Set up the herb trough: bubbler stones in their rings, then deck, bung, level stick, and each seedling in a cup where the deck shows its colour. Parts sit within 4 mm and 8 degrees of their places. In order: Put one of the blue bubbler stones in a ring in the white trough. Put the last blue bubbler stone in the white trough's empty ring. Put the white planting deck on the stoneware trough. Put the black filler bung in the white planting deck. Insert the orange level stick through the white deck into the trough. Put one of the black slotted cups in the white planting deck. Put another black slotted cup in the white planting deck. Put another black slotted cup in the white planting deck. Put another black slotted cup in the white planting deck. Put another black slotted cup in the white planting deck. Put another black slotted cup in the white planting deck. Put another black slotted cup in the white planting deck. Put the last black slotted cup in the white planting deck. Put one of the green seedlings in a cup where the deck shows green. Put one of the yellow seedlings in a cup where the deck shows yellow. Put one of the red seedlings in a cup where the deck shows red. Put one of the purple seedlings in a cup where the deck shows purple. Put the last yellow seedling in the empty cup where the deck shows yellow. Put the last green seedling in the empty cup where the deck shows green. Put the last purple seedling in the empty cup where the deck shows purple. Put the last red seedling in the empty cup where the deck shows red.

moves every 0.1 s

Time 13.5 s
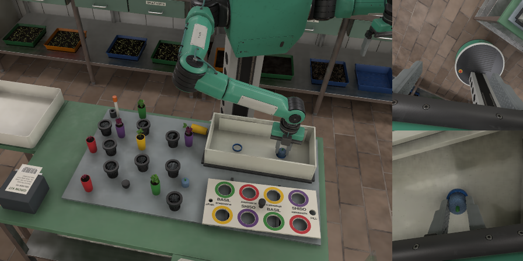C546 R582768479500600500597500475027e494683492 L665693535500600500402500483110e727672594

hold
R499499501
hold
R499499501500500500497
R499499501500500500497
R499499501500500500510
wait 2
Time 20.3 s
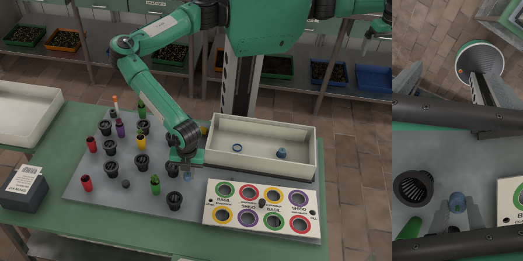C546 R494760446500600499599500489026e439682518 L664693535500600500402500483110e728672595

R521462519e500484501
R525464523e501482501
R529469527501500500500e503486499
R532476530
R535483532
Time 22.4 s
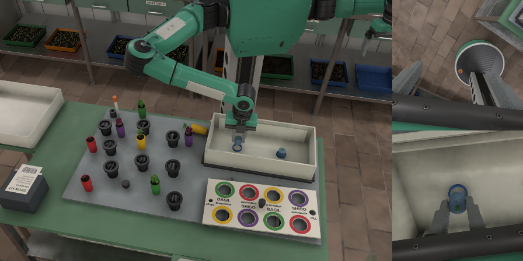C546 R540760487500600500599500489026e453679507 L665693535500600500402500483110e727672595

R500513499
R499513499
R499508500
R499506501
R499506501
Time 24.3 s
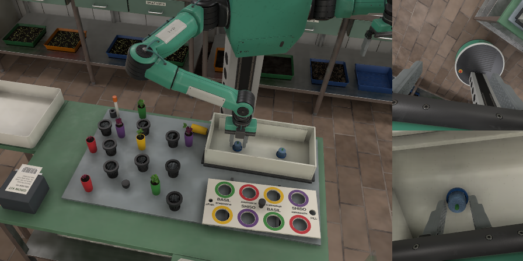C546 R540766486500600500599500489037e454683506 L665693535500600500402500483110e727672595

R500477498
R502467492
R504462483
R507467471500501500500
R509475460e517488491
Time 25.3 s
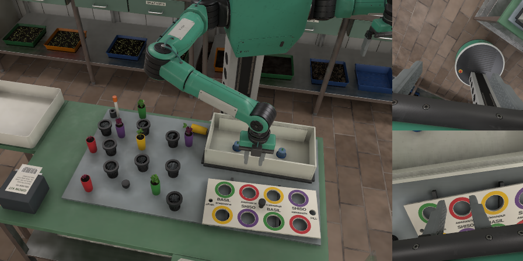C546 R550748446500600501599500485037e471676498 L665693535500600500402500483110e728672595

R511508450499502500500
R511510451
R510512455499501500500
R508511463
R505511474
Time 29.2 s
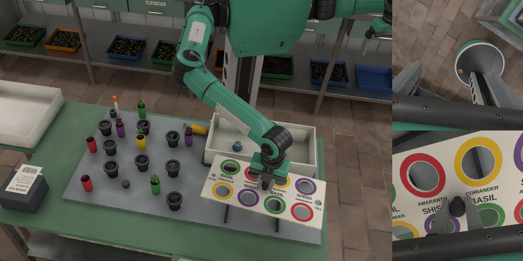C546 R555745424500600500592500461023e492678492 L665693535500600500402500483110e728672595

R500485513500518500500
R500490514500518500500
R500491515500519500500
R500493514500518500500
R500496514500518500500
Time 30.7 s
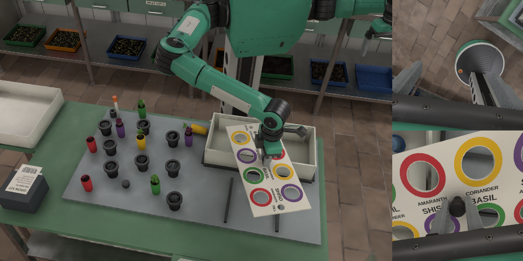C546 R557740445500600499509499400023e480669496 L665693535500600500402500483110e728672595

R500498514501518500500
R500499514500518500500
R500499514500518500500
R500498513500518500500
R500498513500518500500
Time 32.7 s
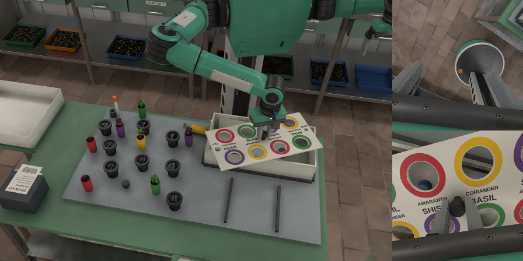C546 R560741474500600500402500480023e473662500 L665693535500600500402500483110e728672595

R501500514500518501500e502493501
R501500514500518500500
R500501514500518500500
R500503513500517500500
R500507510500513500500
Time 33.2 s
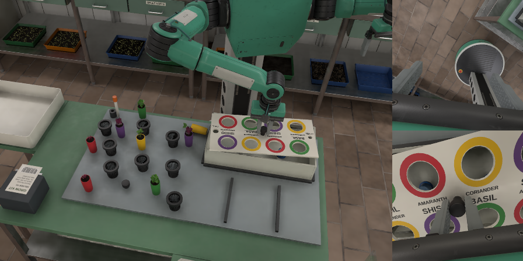C546 R561742481500600500401500515023e474659500 L665693535500600500402500483110e728672595

R499509507500509500500
R499506504
R499500502500501500500
R499498501
hold
hold
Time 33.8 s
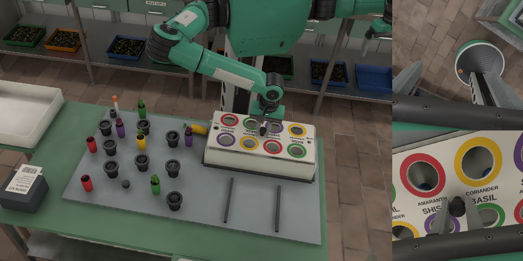C546 R561745483499600500403499523023e474660500 L665693535500600500402500483110e728672595

R500501501499501499500
R500505501498501499500
R499507501
R499507501
R499506501
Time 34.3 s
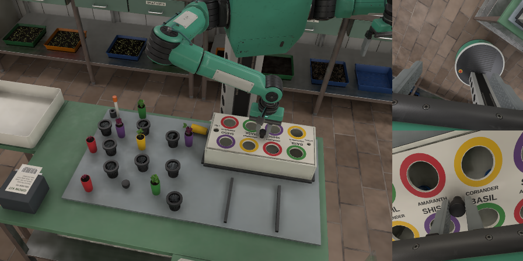C546 R561748483500600499403501524023e474662499 L665693535500600500402500483110e728672595

R499506501
R499504501
R499502501
hold
hold
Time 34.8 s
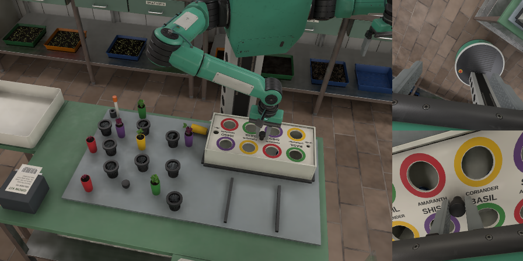C546 R561751483501600499403501524023e475663499 L665693535500600500402500483110e728672595

R499500501499500500510
hold
hold
hold
R499494501
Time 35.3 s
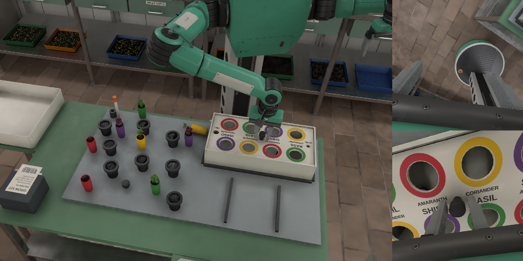C546 R561751483500600498403501524033e475663499 L665693535500600500402500483110e728672595

R498485501
R495476500
R491468498e490485508
R483467496e484485511
R474472493501499500500e477491513
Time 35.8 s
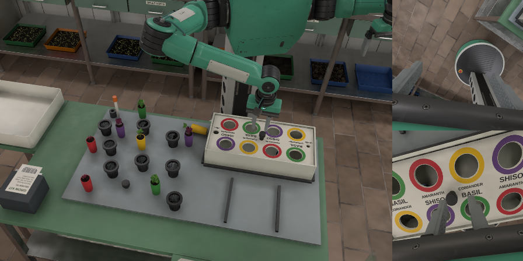C546 R556736481500600498403501524033e469657503 L665693535500600500402500483110e727672595

R465482490501498500500e472498514
R457491486500498500500e465503517
R452500485500497500508e465508518
R450507485500497500500e466512518
R451510485500497500500e469513518
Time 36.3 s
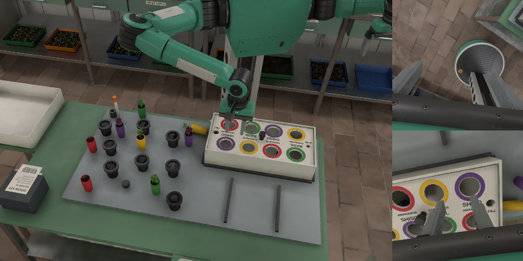C546 R531735473501600499402501519041e451659513 L664693535500600500402500483110e728672595

R452510485500497500500e474512517
R452511485500496500500e476512517
R452511484500496500500
R452511484500496500500
R452511485500496501500
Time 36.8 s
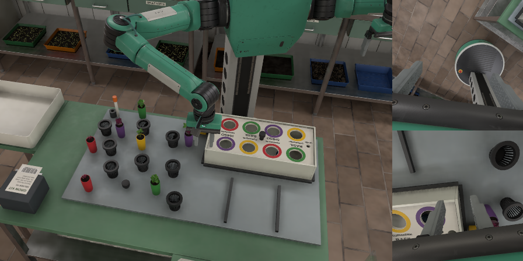C546 R504742463501600499401501512041e436666523 L664693535500600500402500483110e728672595

R452511485500497501500
R452510485500497500500e487508513
R452511484500496500500e489506512
R452510484499496500500
R452511485499496501500
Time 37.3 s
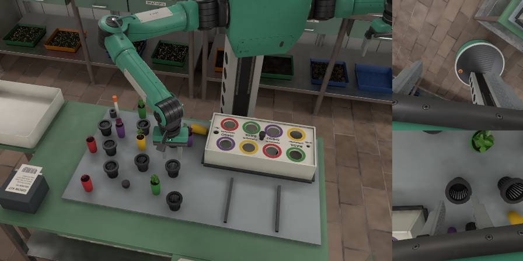C546 R477748454501600500400501505041e428672531 L664693535500600500402500483110e727672595

R453510485500497501500
R452511484500497500500
R453511484499497500500e499506500
R454511485499497500500e501504498
R457511486
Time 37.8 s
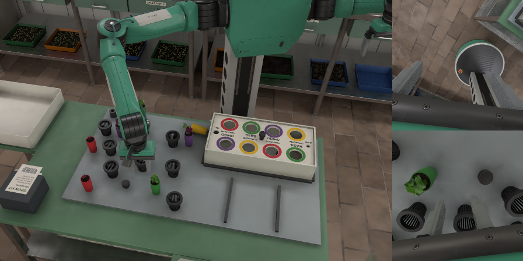C546 R450755445501600500400501499041e426676533 L664693535500600500402500483110e727672595

R462511488500498501500
R469512490
R480511493
R491510497
R497507500
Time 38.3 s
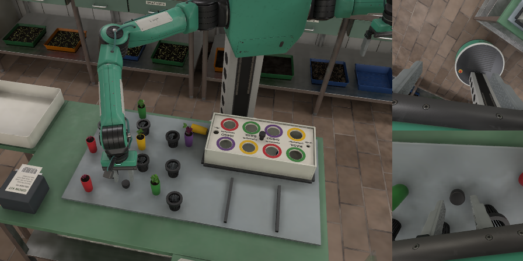C546 R438762441500600500400500497041e428679530 L664693535500600500402500483110e727672594

hold
hold
hold
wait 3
R502498501
hold
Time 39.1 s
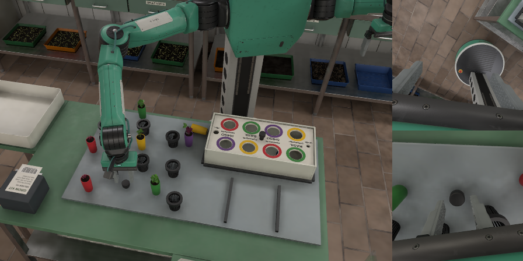C546 R438762441500600500400500497041e428680530 L664693535500600500402500483110e727672594

hold
hold
R502505502
R502511503
R501513503
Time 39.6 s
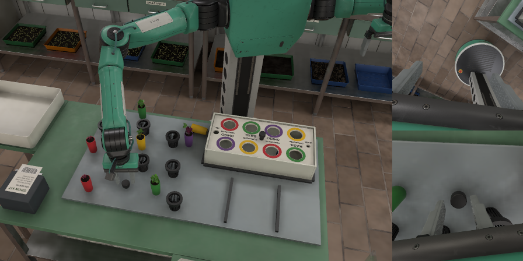C546 R439766441500600500400500497041e428680529 L664693535500600500402500483110e727672594

R501511502
R501506501
R500503501
hold
hold
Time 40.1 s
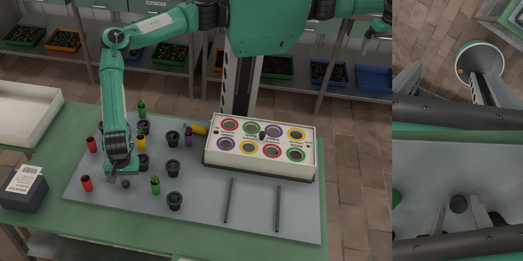C546 R439769441500600500400500497041e429682529 L664693535500600500402500483110e727672594

R501498501500500500460
hold
hold
hold
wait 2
R502490503499499500500
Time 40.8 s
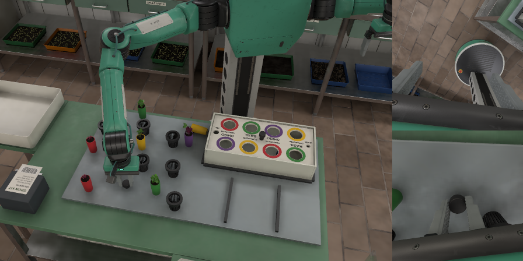C546 R439769441500600500400500497026e429682529 L664693535500600500402500483110e727672594

R505481505499497500500
R513473510500494500500e496487506
R522469515500490500500e494487509
R529466519500487500500e493488511
R533467522501485500500e494491510
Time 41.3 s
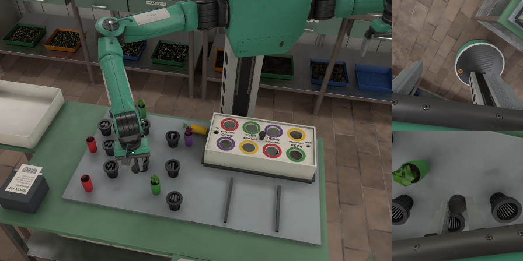C546 R450753448500600499402499479026e424676535 L664693535500600500402500483110e728672595

R536470523501484500500
R538475524500483500500
R539481525500482500500
R539486526501482500500
R539490525501483500500
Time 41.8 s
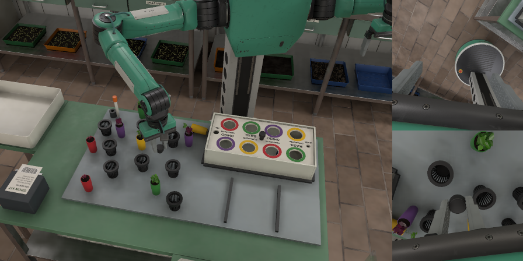C546 R469743460499600499412499452026e422674540 L664693535500600500402500483110e728672594

R540493525500483499500e503493497
R540496525500482499500
R539499525501482500500
R538501525501483500500
R538501525500483500500
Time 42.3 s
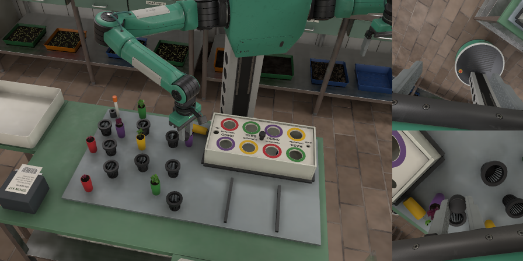C546 R493741475499600500436499423026e424671537 L664693535500600500402500483110e727672594

R539501525500483500500
R538501525501483499500e514493483
R537502524501483499500
R536503522500484500500
R530505520500486500500
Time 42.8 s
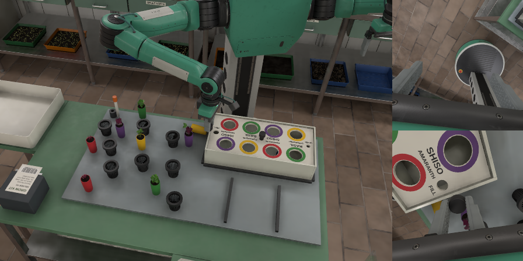C546 R514743487499600500464500407026e431668528 L664693535500600500402500483110e727672594

R523506516500489499500
R513507509500494499500
R505508504500497500500
R501505502
hold
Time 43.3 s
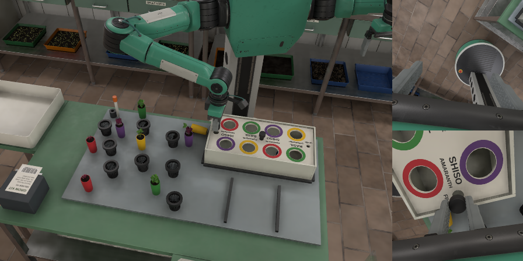C546 R519746491500600500472500404026e435669524 L664693535500600500402500483110e727672594

hold
hold
hold
R499500500
R498500500
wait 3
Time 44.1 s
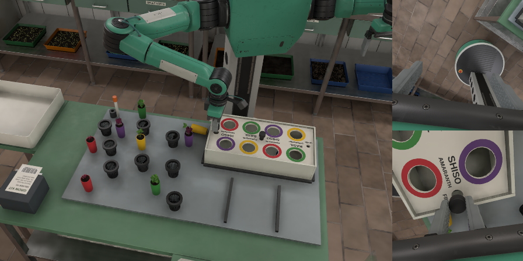C546 R519747491500600500472500404026e435669524 L664693535500600500402500483110e727672594

R500503501
R501506501
R501508501e504499496
R500508501
R500509501
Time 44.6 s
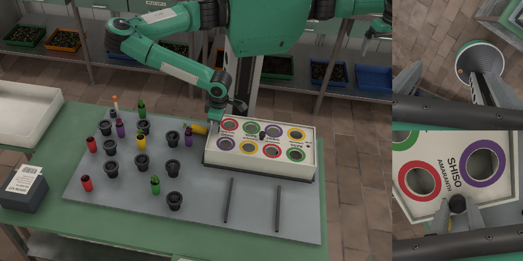C546 R519750491500600500472500404026e435669523 L664693535500600500402500483110e727672594

R499511501
R499512501
R499511501
R499510501
R499511501
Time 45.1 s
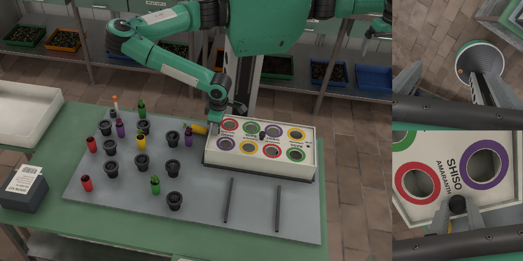C546 R519752491500600500472500404026e436670522 L665693535500600499402500483110e727672594

hold
hold
R499506501
R499501501
R499500501
R499500501500500500511
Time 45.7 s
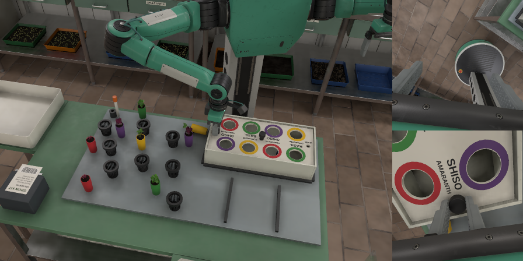C546 R519752490500600500472500404026e436671522 L665693535500600500402500483110e727672594

hold
hold
hold
R499498502
R498490502500501500500
R494482503
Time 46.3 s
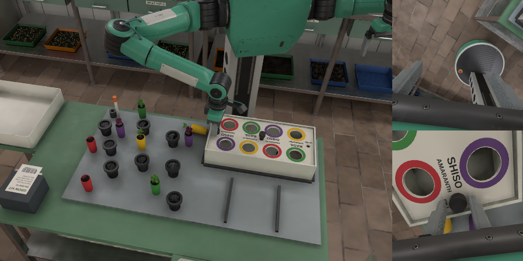C546 R519751491500600500472500404037e435670523 L664693535500600500402500483110e727672594

R483478508500504500500
R471477513500507500500
R460480517500509500500
R454485519500511500494e468510547
R451490520500512500500e469515552
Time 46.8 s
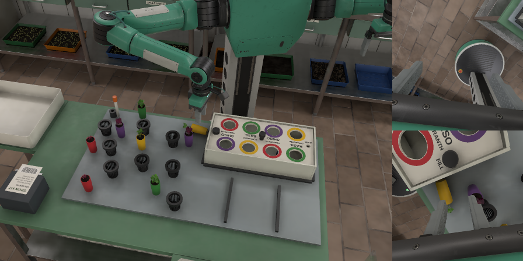C546 R502740497500600500459500409031e421672542 L664693535500600500402500483110e727672595

R452492520500511500500
R452495520501511500500
R451496520501512501500
R451497520500512501500
R451498520500512500500
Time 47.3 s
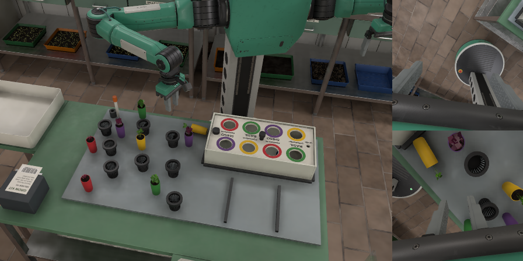C546 R474737508500600500439500421031e408687574 L664693535500600500402500483110e728672594

R451499520500512500500e497531551
R451500520500511501500e500530549
R450501520500511501500e503524547
R451501520500512501500e505512542
R451500520500512501500e505499541
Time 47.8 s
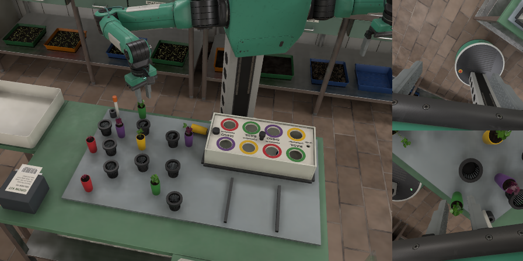C546 R447737519500600499423500436031e409701602 L664693535500600500402500483110e727672594

R451500520501512500500e504488541
R453501519500511500500e506489532
R456503517500510501500e506490528
R464504514500509501500e505492520
R473505511500507501500e504496515
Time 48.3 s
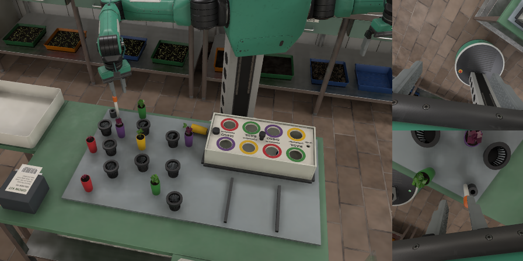C546 R422738528500600500412500453031e412696620 L664693535500600500402500483110e727672594

R484507507
R494509504500501500500
R498506502500501500500
hold
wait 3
R501499501
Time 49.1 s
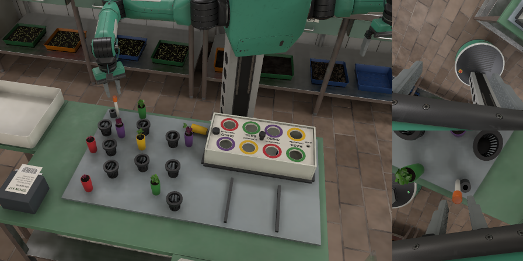C546 R418742530500600500410500457031e412696623 L664693535500600500402500483110e727672594

R502499501
hold
hold
hold
R500506501
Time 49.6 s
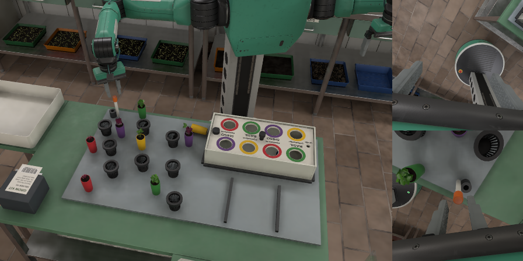C546 R418742530500600500410500457031e412696623 L664693535500600500402500483110e727672594

R500513502
R500514502
R500512501
R500508501
R501503501e500504500
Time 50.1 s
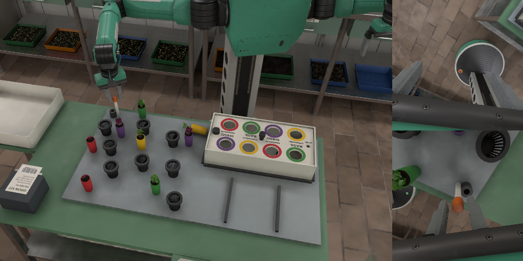C546 R418749530500600500410500456031e413695623 L664693535500600500402500483110e727672594

R501501501
hold
hold
R500499501500500500483
hold
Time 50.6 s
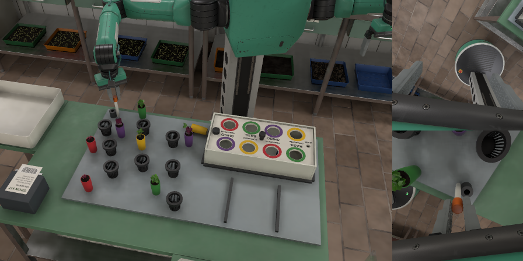C546 R418749530500600500410500456018e413696623 L664693535500600500402500483110e727672594

hold
hold
R500499501500500500496
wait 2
R501489501
R502478501
R505467500e498499496
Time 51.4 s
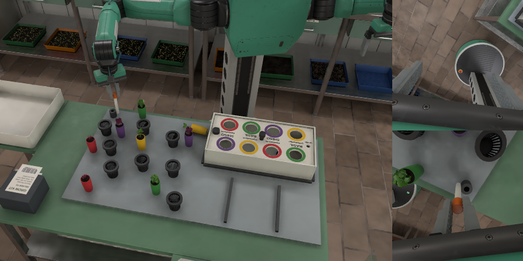C546 R418743530500600500410500457017e412696623 L664693535500600500402500483110e727672594

R509459499e497496492
R517456497e495492488
R526459494e494492479
R536466490500501500500e492496474
R543474488500502500500e492494468
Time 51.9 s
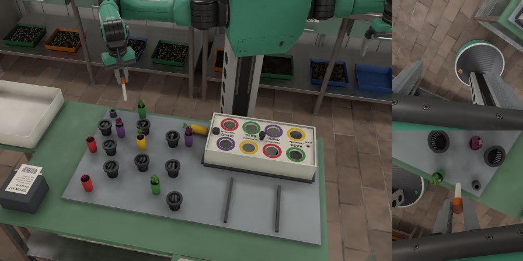C546 R432722526500600499409499458017e410693614 L664693535500600500402500483110e727672594

R548484487e492495465
R551490485500501500500
R551496486500502500500
R551497486500503500500
R551498486
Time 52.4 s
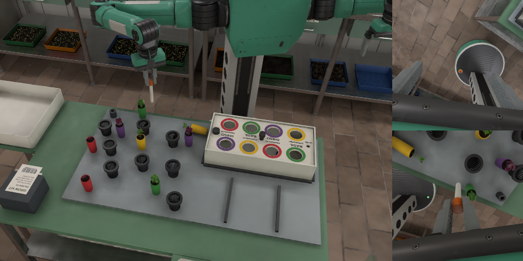C546 R461718518499600500408499461017e407688592 L664693535500600500402500483110e727672594

R551498486500502499500
R551497486500503499500
R551497486500503500500
R551497486500502500500e516487442
R551497485500503500500
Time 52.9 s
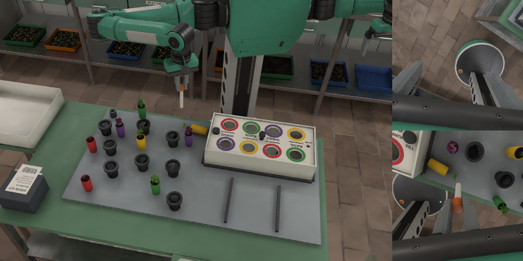C546 R489717509499600500406499465017e412682560 L664693535500600500402500483110e727672594

R550496485499503500500
R551497486499503499500
R552497486500503499500
R551497486500502500500e535488449
R550497485499502500500
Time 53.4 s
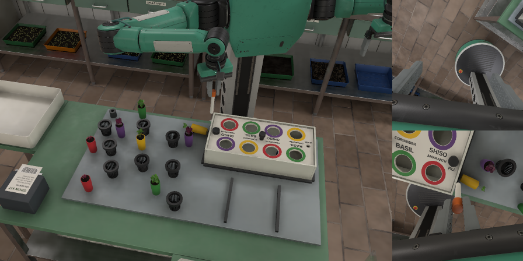C546 R518716500499600500404500470017e428675530 L664693535500600500402500483110e727672594

R551497485499503500500
R550498486500503500500
R550499486500503499500
R551501485499503499500e547493467
R551502485499502500500e548494470
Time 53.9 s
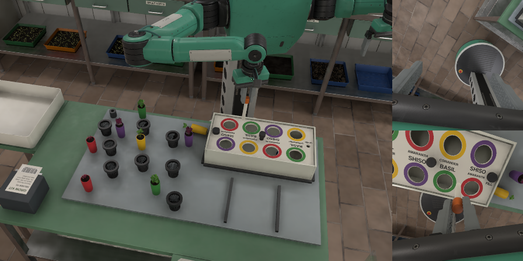C546 R547716492499600500403499476017e453671508 L664693535500600500402500483110e727672594

R551502486499502500500e548495474
R550504485500503499500
R549504485
R549505485499502499500
R549506485499502500500
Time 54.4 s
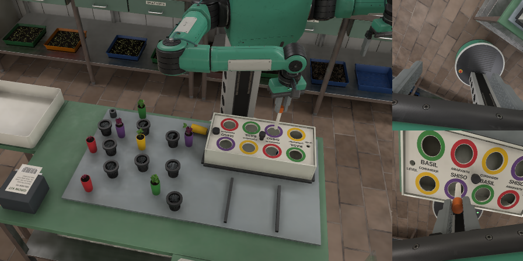C546 R576719483499600500402500480017e481670496 L665693535500600500402500483110e727672594

R549507486499502500500
R547508486
R543508486499501499500
R536509488
R527509491500501499500
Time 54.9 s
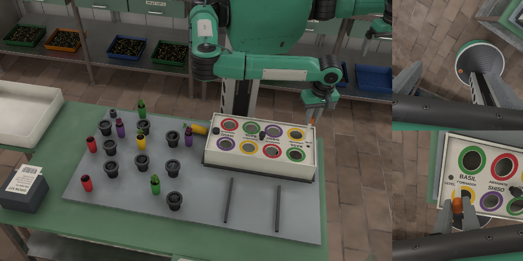C546 R600724476499600500402499482017e507672492 L665693535500600500402500483110e727672594

R515509495
R505509498
R500505500
R498501501
hold
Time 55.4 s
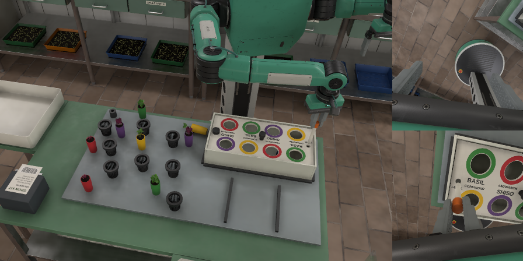C546 R603727475500600500401500483017e512674492 L665693535500600500402500483110e727672594

hold
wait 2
R497499500
hold
R497499501
hold
